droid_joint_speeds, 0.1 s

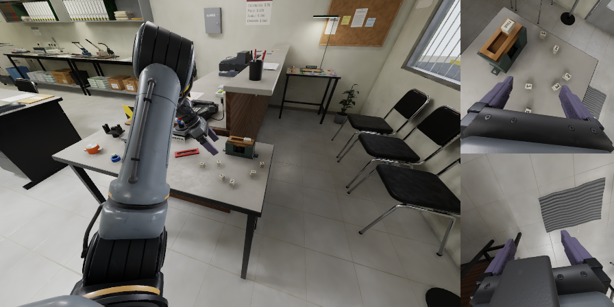R joints 91 0 -109 81 -71 4 -153, 462 46 707, 0 2 -100, -59 -81 -1, 94. L joints 158 31 87 99 73 30 -52, 248 683 985, 56 -10 -82, -18 -98 0, 94. Torso joints 245. Base. Head 77 37. Camera 180 85 1392, 18 78 -61, 97 -22 0

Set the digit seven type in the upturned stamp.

[0.00, -0.01, 0.00, -0.01, 0.00, 0.00, 0.00, 0.00, -0.08, 0.25, 0.15, -0.22, -0.09, -0.10, -0.01, 0.43, -0.001, 0.000, 0.000, 0.00, 0.00, 0.00]
